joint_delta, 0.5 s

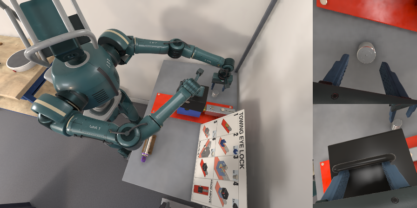R joints 88 -5 -84 62 -78 65 -32, 479 205 238, -6 55 -83, 99 10 0, 61. L joints 79 30 -93 27 -87 78 -84, 616 408 75, 0 0 -100, -99 -16 0, 59. Torso joints 485. Base. Camera 547 -286 893, -27 45 -85, 91 41 -7

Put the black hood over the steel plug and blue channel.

R497475514460517514451519 L501507499513499499507500 B500500500
